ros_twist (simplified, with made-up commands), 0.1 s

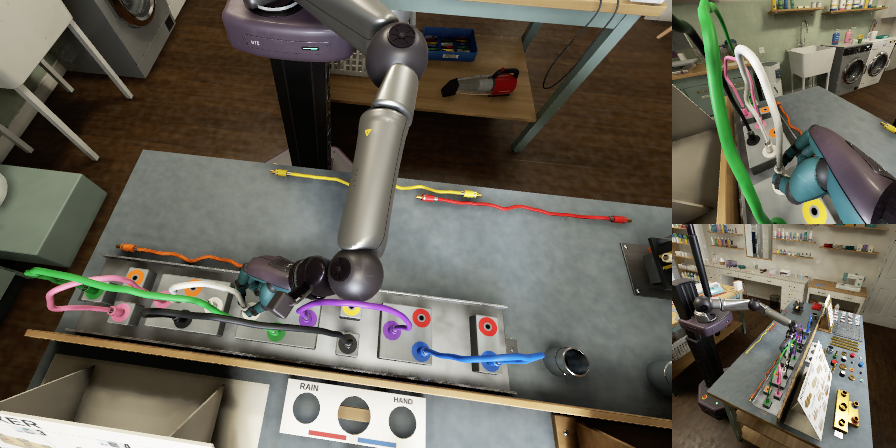R 677 52 949, 51 -42 -75, -64 -77 0, 2, tips 16 35 124, 16 59 125, 6 45 63, -10 43 56, -22 42 51. Base. Camera 751 219 1506, -41 -5 -91, -13 99 1

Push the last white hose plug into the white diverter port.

twist: {linear: {x: 0.009, y: -0.009, z: -0.017}, angular: {x: 0.14, y: 0.15, z: 0.04}}
gripper: {position: 0.000}
thumb: {thumb_x: 0.000, thumb_y: 0.000, thumb_z: 0.000}
index: {index_x: 0.000, index_y: 0.000, index_z: 0.000}
middle: {middle_x: 0.000, middle_y: 0.000, middle_z: 0.000}
ring: {ring_x: 0.000, ring_y: 0.000, ring_z: 0.000}
little: {little_x: 0.000, little_y: 0.000, little_z: 0.000}
cmd_vel: {linear: {x: 0.000, y: 0.000}, angular: {z: 0.00}}
